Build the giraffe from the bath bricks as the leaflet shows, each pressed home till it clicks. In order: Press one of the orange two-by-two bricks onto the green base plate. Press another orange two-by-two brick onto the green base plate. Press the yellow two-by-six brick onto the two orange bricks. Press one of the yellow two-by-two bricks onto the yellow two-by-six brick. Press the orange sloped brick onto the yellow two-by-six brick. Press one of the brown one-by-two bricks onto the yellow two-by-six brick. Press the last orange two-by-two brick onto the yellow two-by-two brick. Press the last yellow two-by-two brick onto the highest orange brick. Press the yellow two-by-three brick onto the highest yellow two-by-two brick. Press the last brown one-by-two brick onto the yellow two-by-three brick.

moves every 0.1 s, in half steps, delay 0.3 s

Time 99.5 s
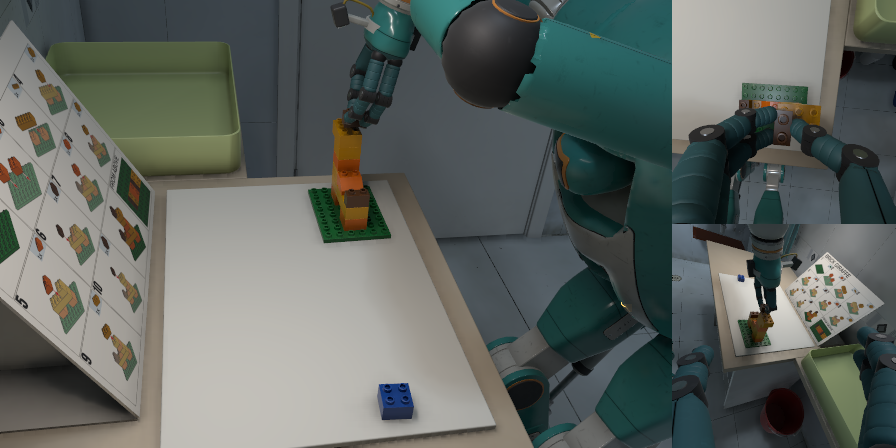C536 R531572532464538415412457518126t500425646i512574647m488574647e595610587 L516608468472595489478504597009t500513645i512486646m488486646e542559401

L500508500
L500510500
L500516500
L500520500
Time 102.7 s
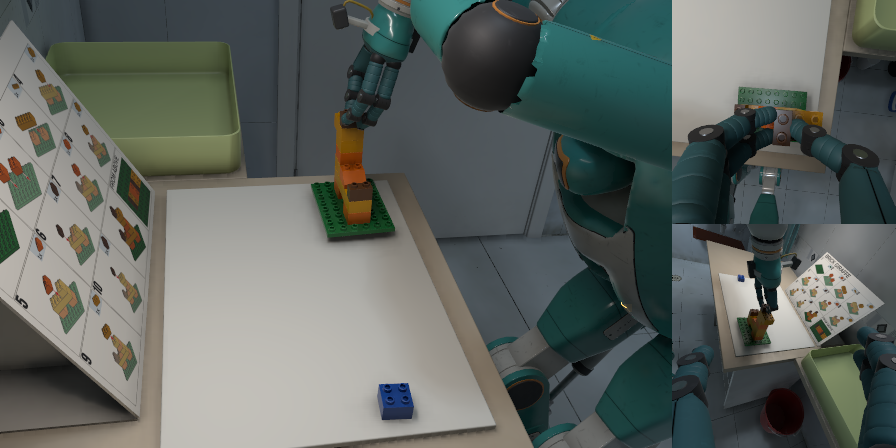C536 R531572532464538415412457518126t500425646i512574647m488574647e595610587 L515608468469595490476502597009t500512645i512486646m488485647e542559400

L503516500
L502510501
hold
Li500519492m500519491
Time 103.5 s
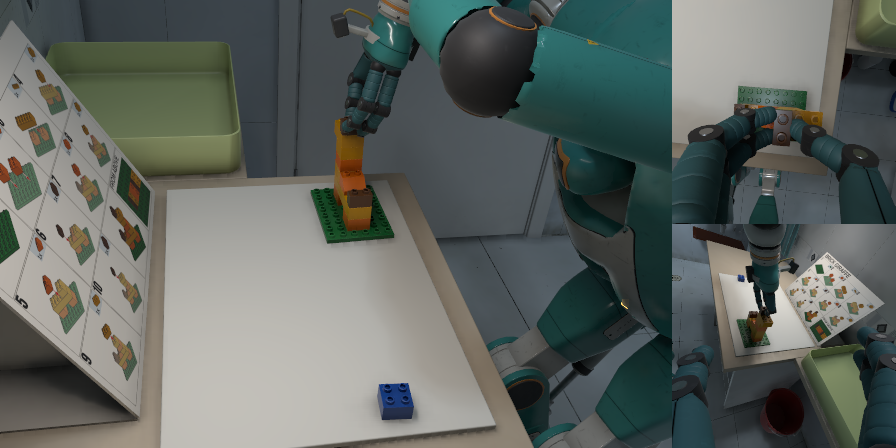C536 R531572532464538415412457518126t500425646i512574647m488574647e595610587 L516611468469595490476502597009t500512644i512486646m488485647e542560400

hold
hold
L498510499500500503500
L500512500
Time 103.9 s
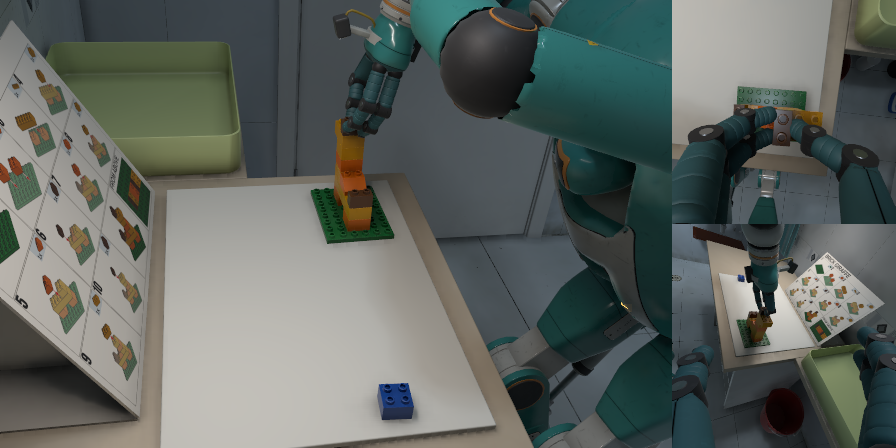C536 R531572532464538415412457518126t500425646i512574647m488574647e595610587 L516611468468594490476502597009t500512644i512486646m488485646e542561400

hold
L497512500500500500500
hold
hold
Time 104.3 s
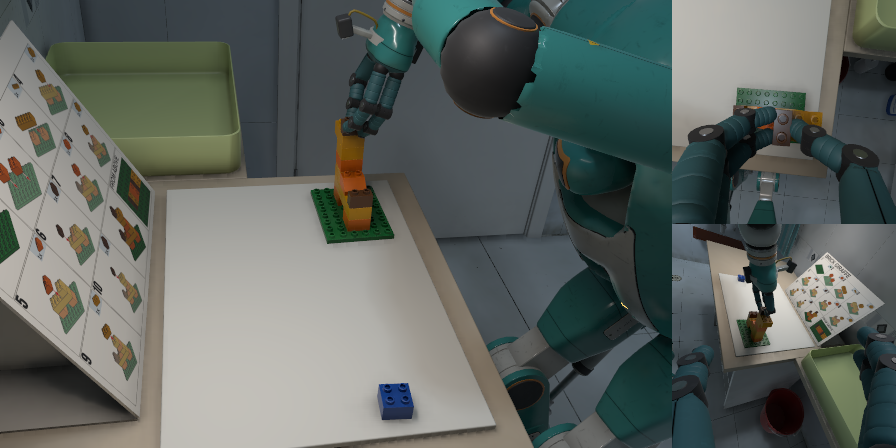C536 R531572532464538415412457518126t500425646i512574647m488574647e595610587 L516611468466594491476501597009t500512644i512486646m488485646e541560399

L498514499497498500500
L500516500
hold
hold
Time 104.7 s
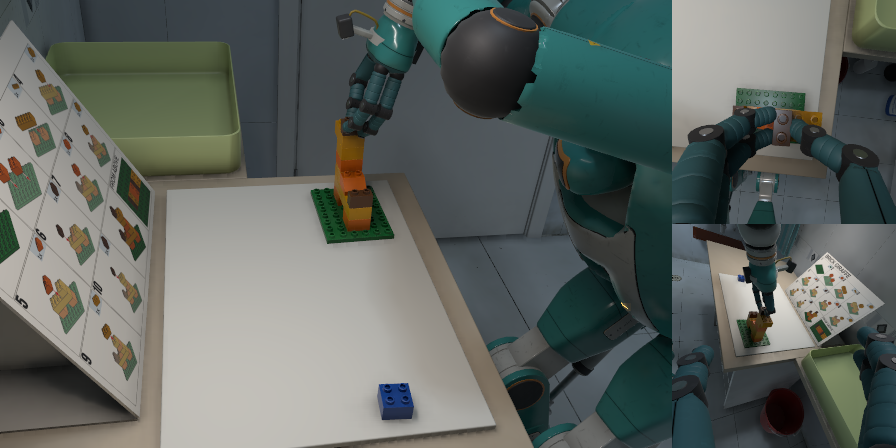C536 R531572532464538415412457518126t500425646i512574647m488574647e595610587 L516611468465593490476501597009t500512644i512486646m488485646e542560399

L497518500498500499500
L497520500497500500500
L498522499
hold
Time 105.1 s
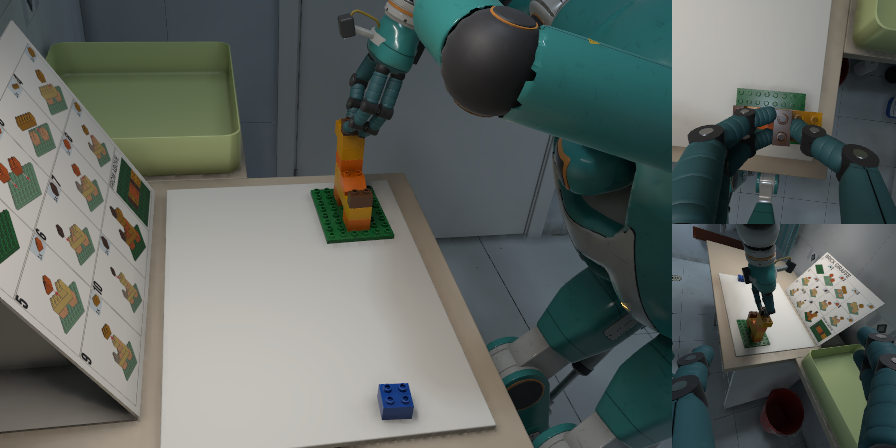C536 R531572532464538415412457518126t500425646i512574647m488574647e595610587 L516611468465593490475501597009t500512644i512486646m488485646e542560400

hold
L498524499
L498526499
hold
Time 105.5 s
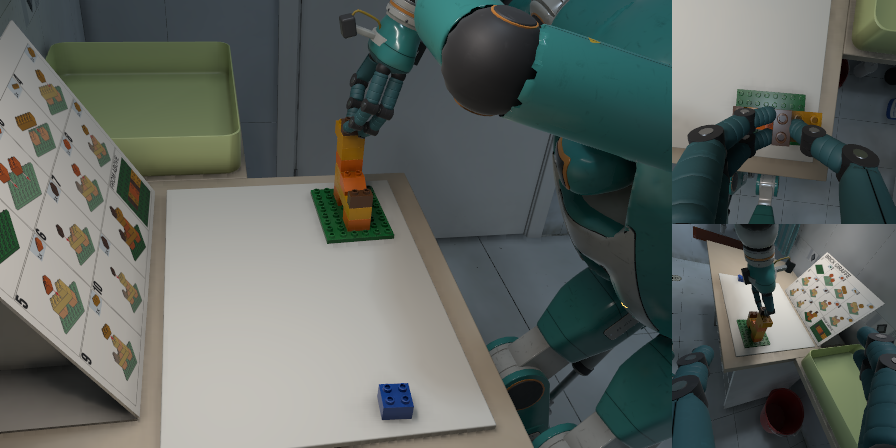C536 R532572532464538415412457518126t500425646i512574647m488574647e595610587 L516611468464593490475501597009t500512644i512486646m488485646e542560400

hold
L496514499498500493500t500489496i500510497m500510497
L494504498499500492500t500501500i500501500m500501500
L494502498499500494500t500501500i500499500m500499500
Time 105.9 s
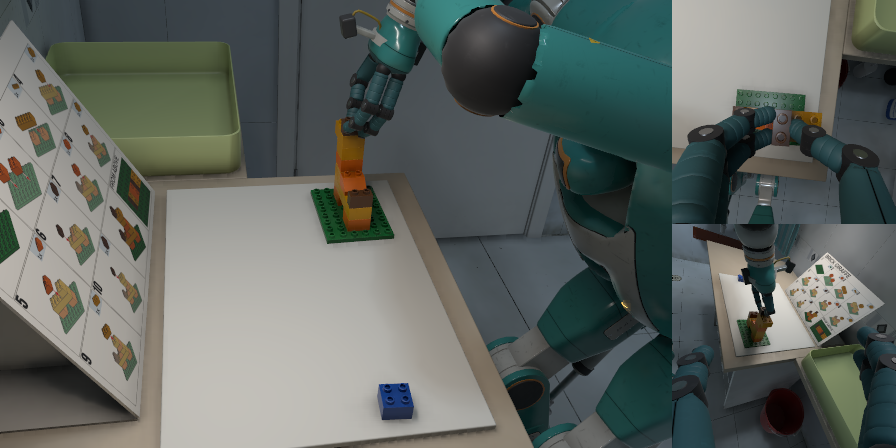C536 R532572532464538415412457518126t500425646i512574647m488574647e595610587 L516612468463592490475501597009t500512644i512485646m488485646e542560400

Lt500503500i500498500m500498500
Lt500503500i500497500m500497500
hold
hold
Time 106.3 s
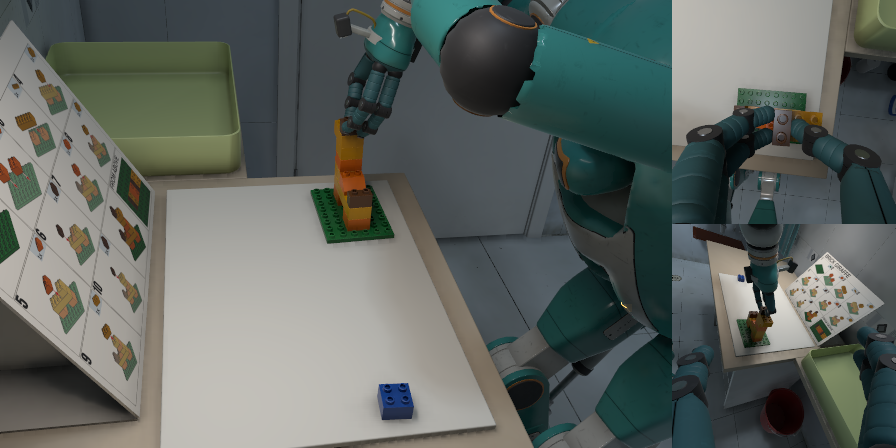C536 R531572532464538415412457518126t500425646i512574647m488574647e595610587 L515611468467594490476502597013t500514644i512484647m488483647e542560400

L498490499t500502500m500500499
L499478502502500494500
L495466506510500465500t500502501
L493462512518500435500t500503501m500500501e502500514
